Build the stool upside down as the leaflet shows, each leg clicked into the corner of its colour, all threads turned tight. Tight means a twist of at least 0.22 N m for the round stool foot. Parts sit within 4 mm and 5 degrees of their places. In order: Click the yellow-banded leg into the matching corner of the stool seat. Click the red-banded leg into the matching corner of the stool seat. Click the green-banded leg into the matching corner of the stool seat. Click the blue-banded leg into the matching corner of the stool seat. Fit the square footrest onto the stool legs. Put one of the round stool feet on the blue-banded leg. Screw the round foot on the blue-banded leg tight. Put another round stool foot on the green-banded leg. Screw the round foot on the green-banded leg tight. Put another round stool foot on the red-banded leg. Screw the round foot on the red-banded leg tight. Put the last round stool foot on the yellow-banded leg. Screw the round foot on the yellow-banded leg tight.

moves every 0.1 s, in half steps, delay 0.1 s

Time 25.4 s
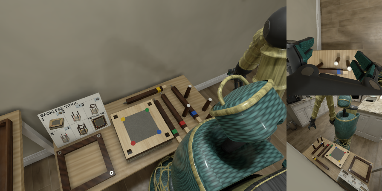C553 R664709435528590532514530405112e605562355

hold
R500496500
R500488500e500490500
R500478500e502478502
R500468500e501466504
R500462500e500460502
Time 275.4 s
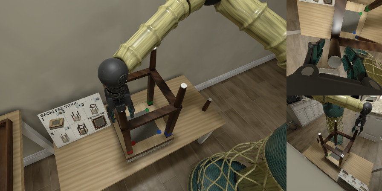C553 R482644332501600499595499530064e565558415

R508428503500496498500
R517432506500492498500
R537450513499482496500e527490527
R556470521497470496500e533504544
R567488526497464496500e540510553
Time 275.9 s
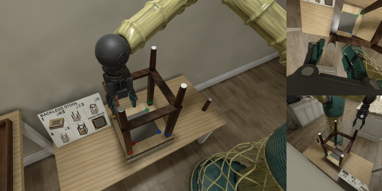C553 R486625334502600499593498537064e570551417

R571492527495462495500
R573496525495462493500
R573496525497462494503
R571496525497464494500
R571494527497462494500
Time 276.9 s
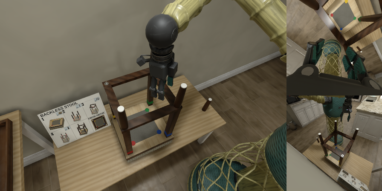C553 R524621348513599496547498588067e593558443

R571496525497462494500
R569498527495462493500
R565502526495462493503
R561508528495464493500
R557512527493464493500
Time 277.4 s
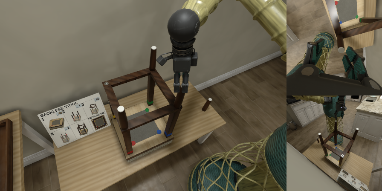C553 R543620356518598497514500599067e605563453

R553514527493464493500
R549518526493462493500e535534528
R545522528493464493500e533538526
R541524527491464495500
R539528527491464495500
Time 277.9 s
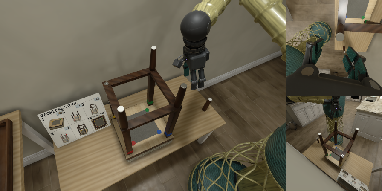C553 R557625363524597497480508598070e616571461

R535532528491464493500
R531538528489464493500
R527540527489466493500
R525542529489466493500
R525542529489466493500
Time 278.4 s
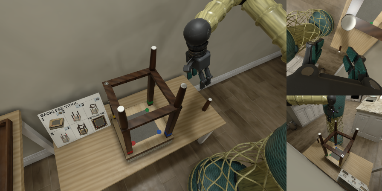C553 R566634371531595496449520584070e625580466

R525542527489466493500
R523540527489466493500
R516528520493476495500
R507512509
R502502500500498500500
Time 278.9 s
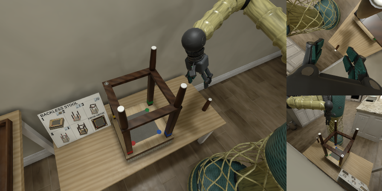C553 R572644378537593496430531564070e632587469

hold
R500500498500500500503
R505512507498490498500
R516528520493474495500
R523540529489466493500
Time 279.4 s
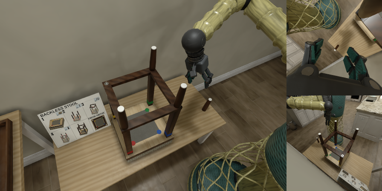C553 R573646380538592497427532560073e633588469

R524542531489464495500
R525542529489464495500
R525542527489466493500
R525544527489466493500
R525544527489466493500
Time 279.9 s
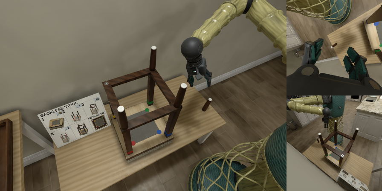C553 R579657388544590500414542529073e639593471

R527546527487466492500
R527546527487466492500
R529548528485466492500
R529548526485466492500
R529550526485468494500
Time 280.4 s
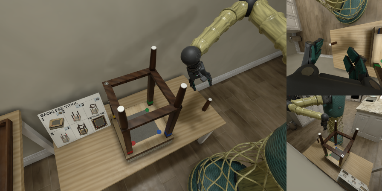C553 R586670396550586504414550495073e645598473

R529552524485468494500
R531552524483468492500
R534552522483468492500
R532554522483468492500
R534556522481468492500
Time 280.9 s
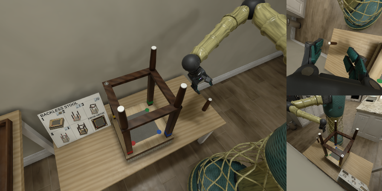C553 R595684403555583506424552461073e652602474

R534556522481470492500
R536556522481470492500
R534554522483470492500
R534556522483468490500
R534556522481468490500
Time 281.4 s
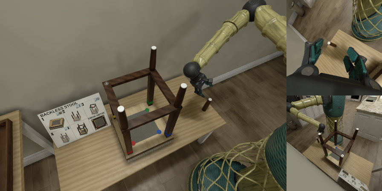C553 R604700409560580508444548433073e655605474

R532556522481470492500
R534556522481470492500e508514499
R536556522481468492500
R534556522481468492500
R532554522481470492500
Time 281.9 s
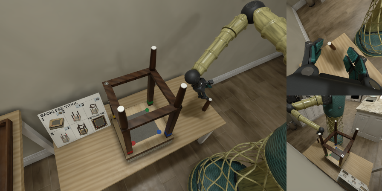C553 R614716416564576512471538412073e656609474

R534554522483470492500
R534556522483470492500
R536556521481468492500
R534554522481468492500
R534556522481470492500
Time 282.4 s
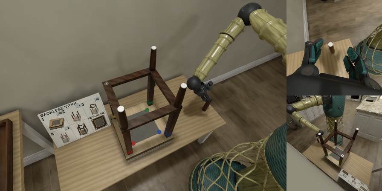C553 R623731422567573517501522402073e652611473

R534556522481470492500
R530550520483472492500
R526544517485474494500
R521534513488480497500
R515524510492486497500
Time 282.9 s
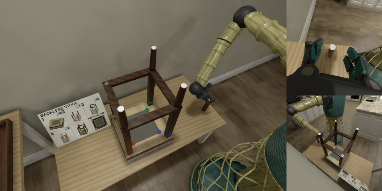C553 R631746428567571523529503404073e647614472

R507512505
R502504500498498500500
hold
hold
R508520503
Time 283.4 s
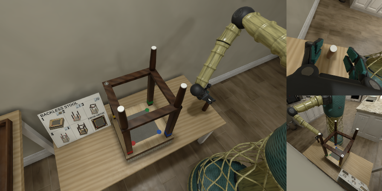C553 R633749429567570524535499406073e645615472

R517542506e483522494
R521554507
R521554507
R519554506
R520550504
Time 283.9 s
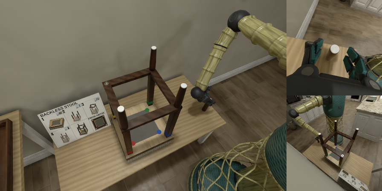C553 R638760431567570524535499406073e640620471

R517542506
R514534504
R506518503
hold
hold
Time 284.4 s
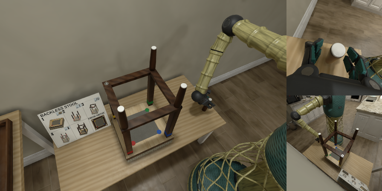C553 R642771432567570524535499406073e634625469

R500498498502500500460
R500498498500500500460
R500498498500500500460
R500498500500500500460
R500500500500500500465
